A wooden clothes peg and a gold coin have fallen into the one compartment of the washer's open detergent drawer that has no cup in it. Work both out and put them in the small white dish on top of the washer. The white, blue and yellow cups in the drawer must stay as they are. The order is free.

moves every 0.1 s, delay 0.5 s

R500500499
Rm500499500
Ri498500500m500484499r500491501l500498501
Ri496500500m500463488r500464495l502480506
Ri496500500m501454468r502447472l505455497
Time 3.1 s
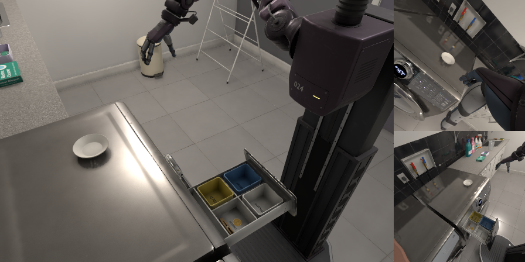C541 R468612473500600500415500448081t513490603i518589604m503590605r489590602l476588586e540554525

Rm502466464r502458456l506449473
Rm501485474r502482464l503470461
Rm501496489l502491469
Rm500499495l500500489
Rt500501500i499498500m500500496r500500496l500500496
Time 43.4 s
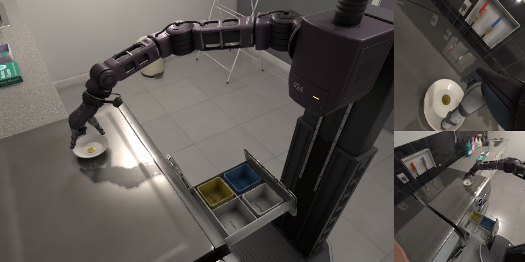C541 R415649414497600498425497434060t513490603i513587604m506536563r492534556l482533549e487593468

R551500477503482506500t500505500i500503498
R553500476503482506500t500505500i500503498e503495512
R554500475504482507500t500505500i500507498
R555499475504481507500t500504500i500508498
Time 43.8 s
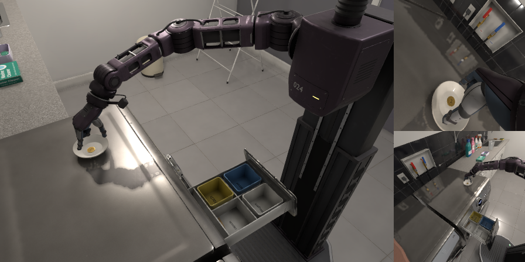C541 R420649411495600499430496429047t513498605i513578607m506536563r492534556l482532550e487592472

R555500475504481506500t500504500
R554500476503481506500t500504500
R554500475503481507500
R555499475504481507500t500503500
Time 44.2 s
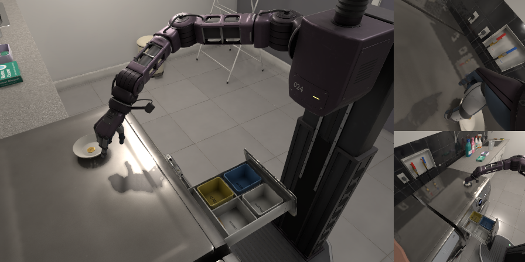C541 R439649403486599501448493415041t513503604i513577607m506536563r492534556l482532550e489590479

R554500475504481506500t500503500
R553500476504481506500e495501479
R554500476504481507500t500502500e495501473
R554500476503481507500t500502500e495500470
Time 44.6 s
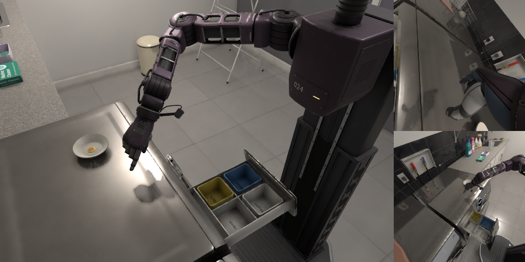C541 R460649394476597501472494404039t513508604i513583606m506536563r492534556l482532550e489591479

R554501475503481507500e496503466
R551504476504481507500
R548509477504482507500t500499500i500499500
R542518479504482506500t500504499i500494501m500500498r500500498l501501498
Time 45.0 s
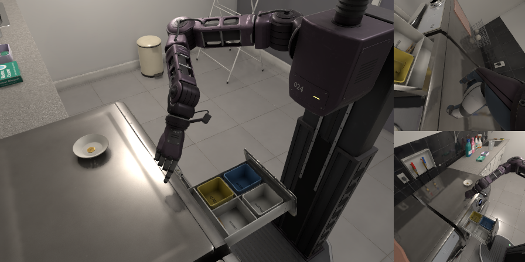C541 R481649384467594498499498400036t513512605i513583606m506536563r492534556l482532550e487592472

R536527481504482506500t500501500i500498499m499500500r499500500l501500500
R526532485503484506500t500502500i500502498r500500501
R518534489502486505500m500500501r500500501l500500501
R511527492501490504500t500502500
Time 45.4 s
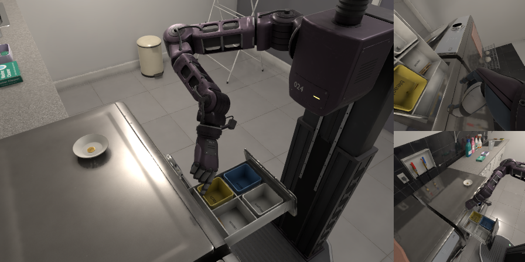C541 R502649374458591493526504403034t513513604i513583606m506536563r492534556l482532550e486593458

R507519495501494502500t500502500i500497499
R504510497501497501500t500503500i500494500
Ri500493500
Rt500497500i500493500
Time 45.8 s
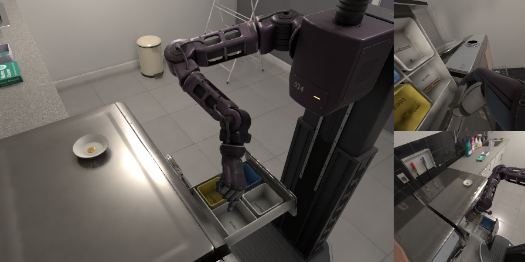C541 R516659366453587486548512413030t513515604i513578607m505536562r491534555l482533550e488600445

R501499500i500494500
Rt500497500i500494500
Rt500498500i499495500
Ri499495500
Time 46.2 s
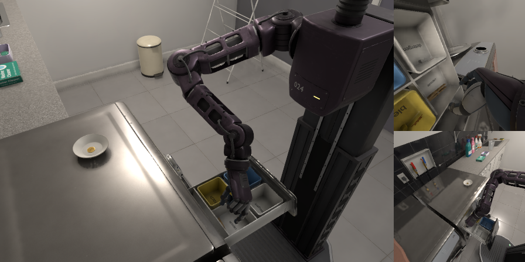C541 R519668364451586483556516418027t513517604i513576605m505536563r492534556l482533550e490604441

Ri500495500
Ri500495500
Ri500496500
Ri500496500
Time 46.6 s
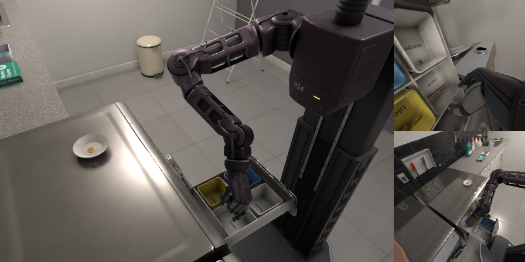C541 R519668364451586483556516419025t513515604i513568605m505536563r492534556l482533550e490604441

R501501499i500496500
Ri500496500
Ri500496500
Ri500496500
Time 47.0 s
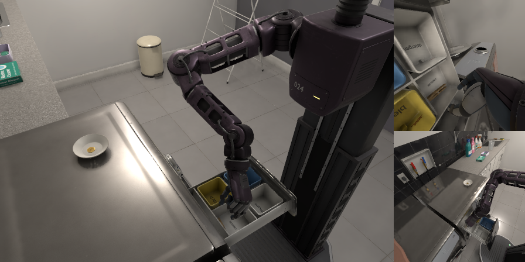C541 R519667364451586483556516419023t513514604i513562605m505536563r492534556l482533550e490604441

Ri500496500
Ri500496500
Ri500496500
Ri500496500
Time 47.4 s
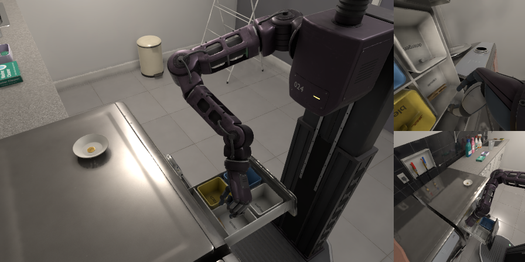C541 R519668364451586483556516419021t513514604i513557605m505536563r492534556l482533550e490605441

Rt500502500i500498500
Rt500508500i501496499m500500499r500500499l500500499
Rt500502500i500499500m500500499r500500499l500500499
Rt500506500i500499500m500501500r500500501l501500500
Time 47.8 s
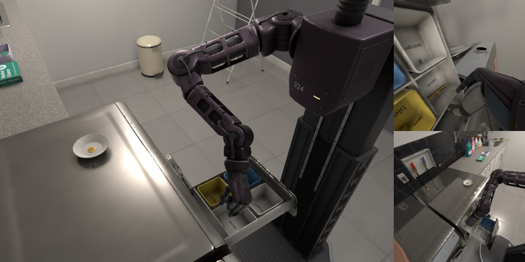C541 R519668364451586483556516419019t513514604i513553605m505536563r492534556l482533550e490605441

Rt500506500m500500501r500500501l500500501
hold
Rt500506500
Rt500505500
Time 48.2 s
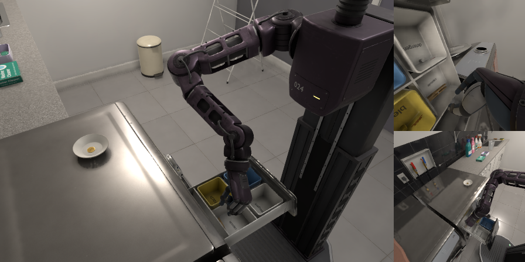C541 R519668364451586483556516419014t513516604i513549605m505536562r492534555l482533550e490605441

Rt500505500
Rt500505500
Rt500503499i501497499m500500499r500500499l500500499
R500502499t500501500i500501500
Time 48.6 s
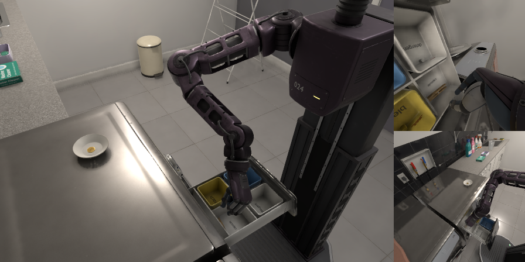C541 R519668364451586483556516419007t513523604i513548605m505537563r492534556l482533550e490605441

R498507498t500504499i500497499
R496514497t501508498i501493498m500500498r500500498l501500498e502506499
R494520496t501511496i502490496m500500497r500500497e503508498
R495524497t499497501i499504501m500500501r500500501l500500501e504511498
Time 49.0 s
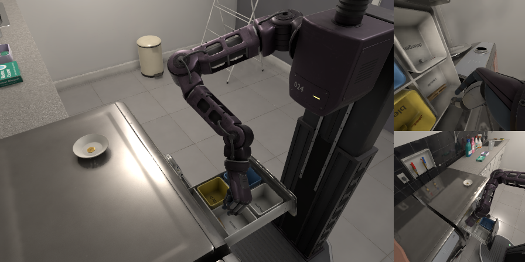C541 R519668364451586483556516419001t513529605i513548605m505536563r492534556l482533550e490605441

R497524498t499500500i500501500m500500501r500500501l500500501
R499520499t500501500m500500499r500501499l500500499
R499514499t501506498i501494498r500500498
R500510499t501509497i501492497m500500497r500500498l501500498
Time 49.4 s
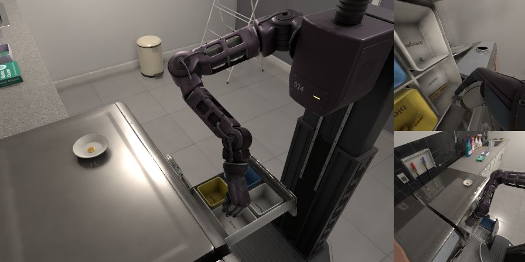C541 R518671363451586483556516419000t513533604i514544604m505537561r492534555l482533549e490606441

R500508499m500500497r500500498l501501498
R501506499t500497501i499505501m500500503r500500503l500500503
Rt500501500i500501500m500500503r500500502l500500502
Rt500501500m500500501r500500501l500500501
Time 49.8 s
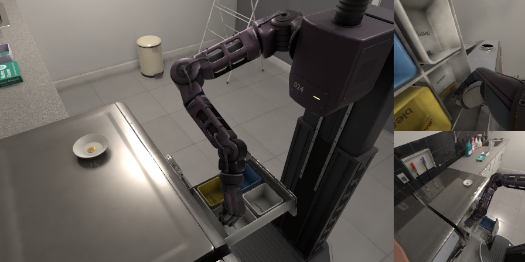C541 R516680363451586483556516419000t513534604i514545604m505537561r492534554l482533549e492611440

Rt500504499i500496499m500500498r500501498l500500498
Rt501507497i501492497m500500497r500500498
R500500500499500501500t501508497m500500497r500500498l500500498
R501501500496499506500t500496501i500503501m500499503r500499503l500499502
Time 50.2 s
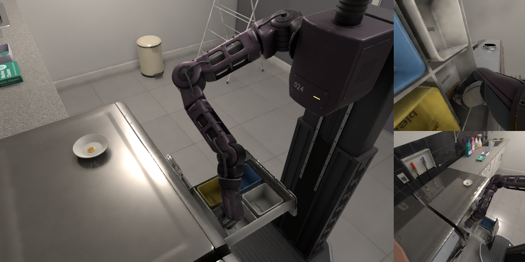C541 R516683362451586483556516419000t513535603i514545604m505537559r492534552l482533547e493613440

R502502501494498510500m500500505r500500504
R502502501495499508500t500496501
Ri499503502
Rl500501501
R501502499501500499500
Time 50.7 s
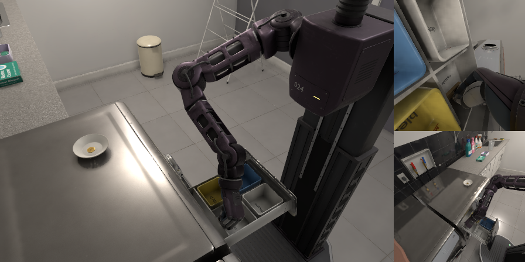C541 R516684362451585482556515419000t513536603i514544604m506537558r492534552l482533547e493613440

R503502500503501495500i499503501
R505502501506501491500i499504501
R507502502508502489500
R507503503509502488500i499505501
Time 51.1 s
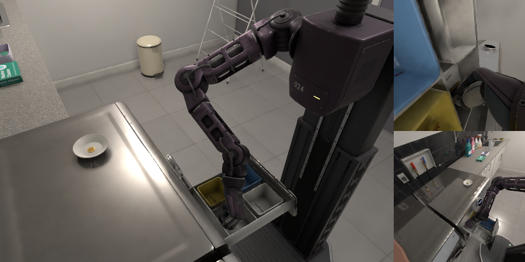C541 R516684363443579476556515418000t513532604i514546605m506537563r492534556l482532549e495618443

R507504503509502488500
R507504503508502488500i499506501
R508504504508502488500
R507504504508502489500i499508502
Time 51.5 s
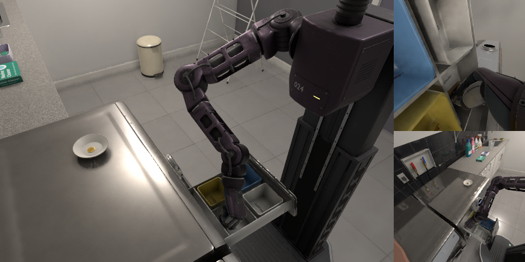C541 R517683363448583479556515418000t513531604i514545605m506537563r492534556l482533550e494616442

R505504502506501493500
Ri499508502
Ri498509502
hold
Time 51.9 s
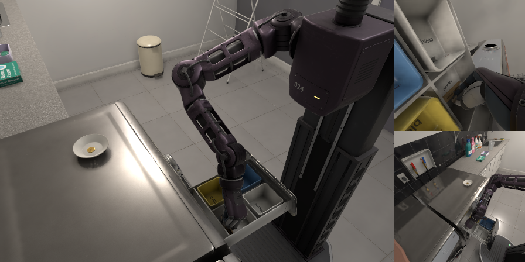C541 R519684364461591490556515418000t513531604i514545605m506537563r492534556l482533550e493611438

R500500499500500500500i498510503
R501496499
R501491500501501500500
R501483500
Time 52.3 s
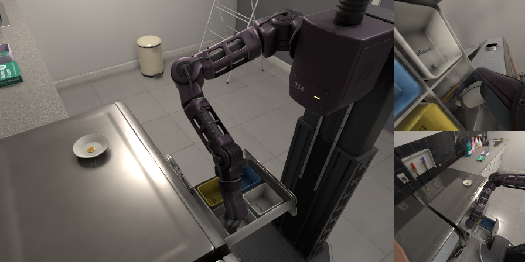C541 R521684365470595497556515419000t513531604i514545604m506537563r492534556l482533550e492607436

R501475500500501500500t500499500i501497499
R502476499499505499500t500487500i500507498
R502484499499511499500t500486500
R501492499498516499500
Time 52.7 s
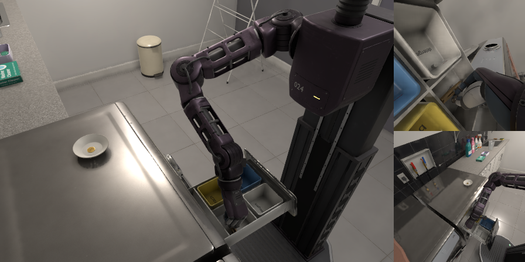C541 R521683365470595497556515419000t513531604i513551607m506537563r492534556l482533550e492607436

R501496498498518499500
R502498498498519498500i500501500
R502498498498519498500
R502498499498519499500
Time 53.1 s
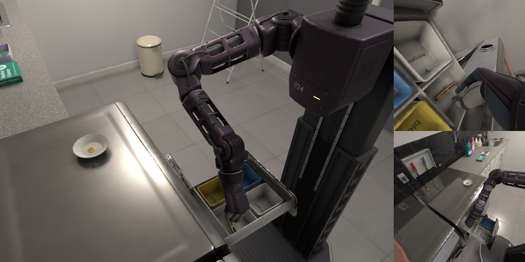C541 R521675365470595498554515417005t513528604i513554606m506537563r492534556l482533550e490603437

R502498499497518499500
R502498499497518499500e505511499
R502498499498518499500
R502498498498519499500
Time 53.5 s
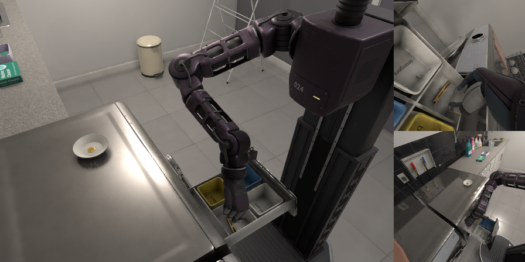C541 R521672365473596502533512406019t513518604i512561605m506537563r492534556l482533550e491607439

R502499498498519498500
R501498499498519498500e505507494
R501498499498518499500e503501490
R502498498498518499500e502496487
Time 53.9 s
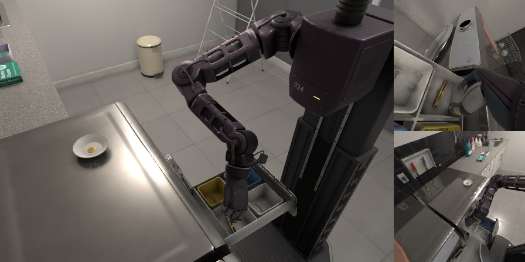C541 R522672365476597506507508401019t512517604i512561605m506537563r492534556l482533550e493613440

R502498498498519499500e500489483
R502498498497519499500e497474475
R502498499498519499500e496461468
R501498499498518498500e499455465
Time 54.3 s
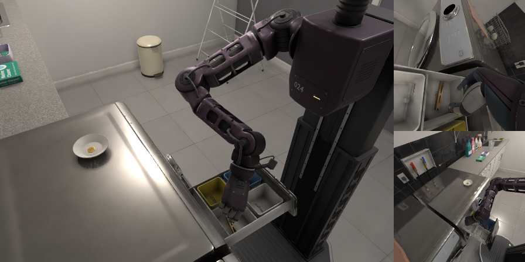C541 R522671364481598509481505402019t512517604i512561605m506537563r492534556l482533550e496617438

R501498499498519498500e504459466
R501498499498519498500e509464467
R501497499498519499500e511470471
R501497499498519499500e512476475
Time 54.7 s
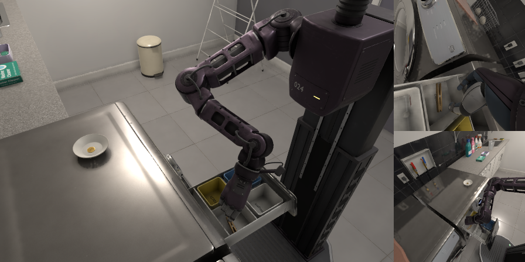C541 R523670364485598510456502410019t512517604i512561605m506537563r492534556l482533550e496612431

R501497499498519499500e513478477
R502498499498518498500e512482481
R502498499498516498500e511488485
R501498500499511499500
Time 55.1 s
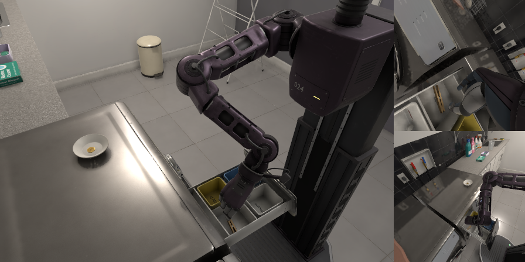C541 R523670364490599510435501424019t512517604i512561605m506537563r492534556l482533550e497596418

R501499500499505500500e504496495
hold
R501500500500500500500
hold
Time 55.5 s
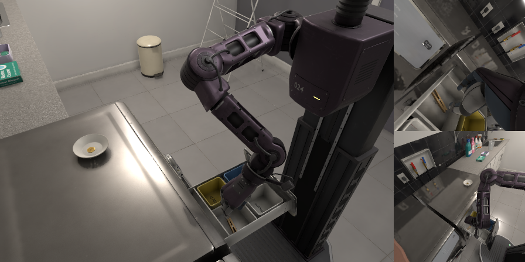C541 R523669363494599509417500444019t512517604i512561605m506537563r492534556l482533550e502587408

hold
R502505501
R502511501
R502519501
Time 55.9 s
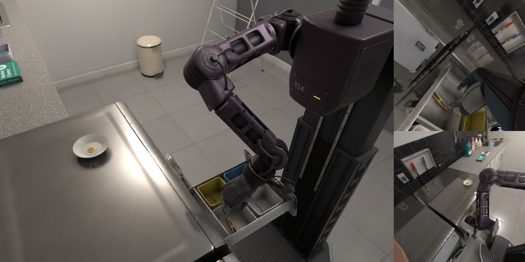C541 R523669363496600508412500453019t512517604i512561605m506537563r492534556l482533550e504585406

R501523501e501523502
R501521500e501524503
R501515500e501519503
R501508500e501509501
hold
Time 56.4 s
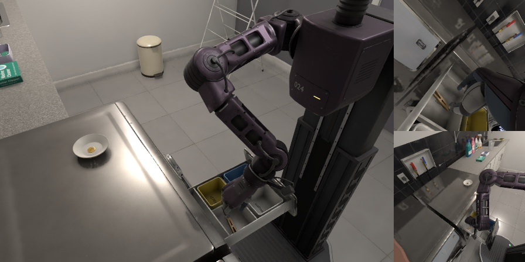C541 R524671363496600508412501453019t512517604i512561605m506537563r492534556l482533550e504587406

hold
hold
hold
R501505500
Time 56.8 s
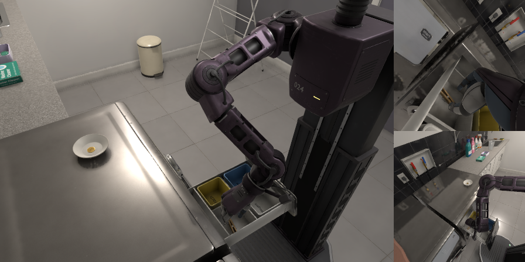C541 R524679364496600508412501453019t512517604i512561605m506537563r492534556l482533550e504595407

R501511500e501513503
R501515500e501519505
R500515500
R500510500
R501505500t500505500i500495500
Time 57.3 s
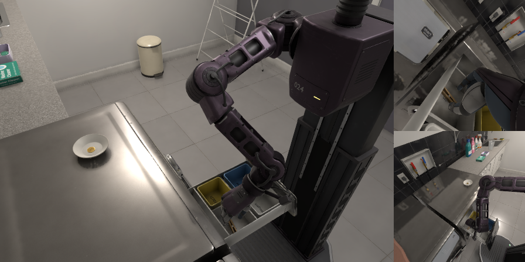C541 R524680364496600508412501453019t512517604i512561605m506537563r492534556l482533550e504596407

R501502500499500501500
Ri500494500
Rt500504500i501494500
Rt500502500i501496499m500500499r500500499
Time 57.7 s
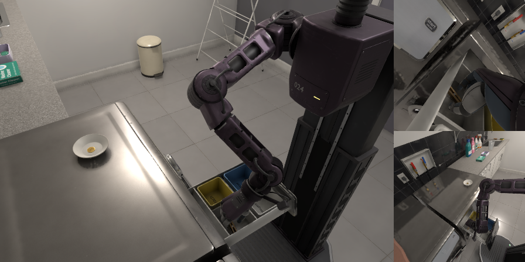C541 R524685364496600508412501453019t512517604i512561605m506537563r492534556l482533550e505601408

Rt500506499i501492498m500500497r500500498l501500498
Ri501492498r500500497
Rm500500497l501500498
Rm500500497r500500498l500500498
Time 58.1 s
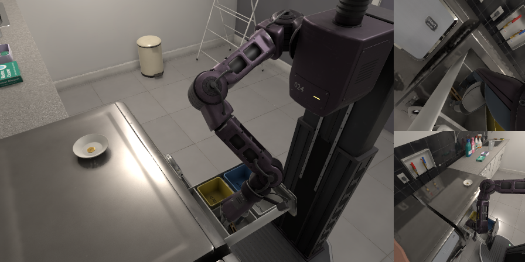C541 R523686364495600507412499453013t513522604i512558606m506537563r492534556l482533550e505603408

Rt501503499r500500498l500500498
Rm500500497r500500498l500500498
Rr500500498l500501498
Ri500498500r500501498
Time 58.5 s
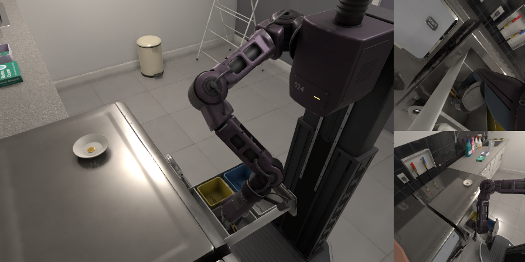C541 R524686364496600507412500453005t512527604i513550604m506537560r492534554l482533548e505603408

R501498500t500502500
R501494500
R501488500t500503500i500497499e498486497
R501482500e498479495
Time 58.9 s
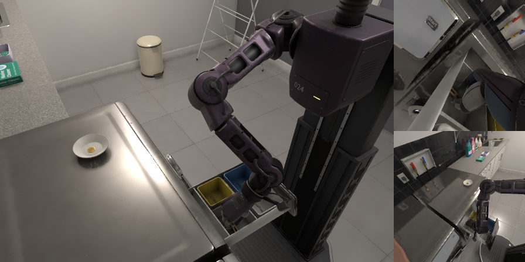C541 R524686364496600507412500453004t513527603i513550604m506537556r492534551l482533546e505603408

R501474499e497471495
R500466500t500504499e496466497
R498457501501499500500e495460500
R495451502
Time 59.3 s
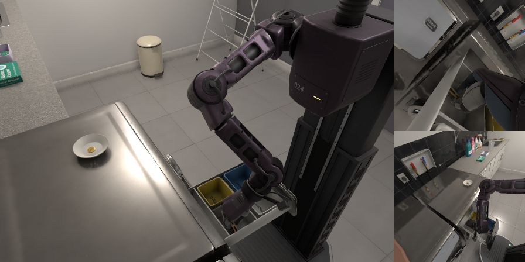C541 R524685364496600508412500453004t513527604i513550604m506537556r492535550l482534545e505602408

R489449503500498500500i501496499e491454513
R483451505500498500500e494445515
R473460508500498500500t501503499e493450522
R462471511500498500500e486468533
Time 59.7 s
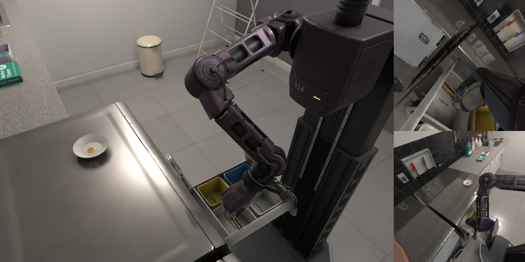C541 R523673364496600507412500453003t512528604i513550604m506537556r492535550l482534545e504591406

R454482514501497500500e479486543
R449490516500497500500e480494544
R447495519500497500500e482496546
R449496521500497500500e482506550
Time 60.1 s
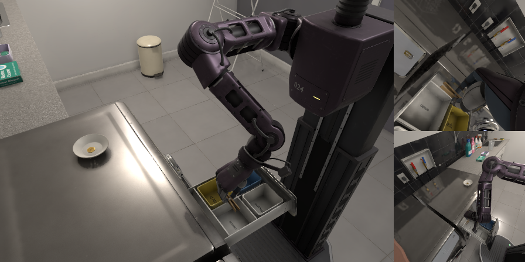C541 R518653365495600507413500450003t512528604i514549604m506537556r492535550l482534545e501572411

R450497524500497500500e483515553
R451499526500497500500e486519554
R451499528500497501500e492514548
R452500528500497501500e495516547
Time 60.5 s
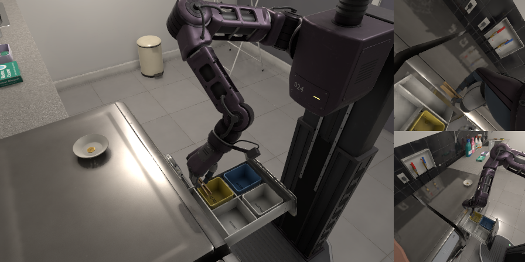C541 R499647371495600507415500447003t512528604i514549604m506537556r492535550l482534545e494563426

R453499528500497501500
R452500528500498500500
R452499528500497500500e502509529
R452499528
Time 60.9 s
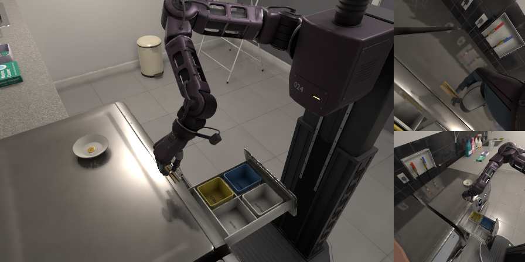C541 R478646381496600507418501443003t512528604i514549604m506537556r492535550l482534545e487568447

R452499528500497501500
R452499527500497501500
R452499528500497501500e501513510
R452499528500497501500e499514503
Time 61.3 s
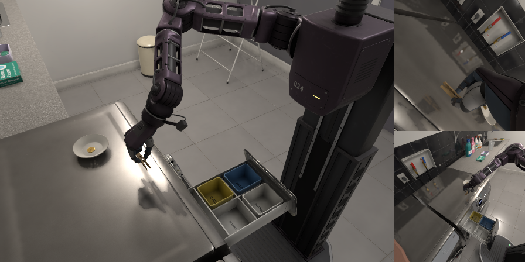C541 R458646392495600507420500440003t512528604i514549604m506537556r492535550l482534545e486572463

R457502526
R464506521500498501500
R475511515501498501500
R485512509
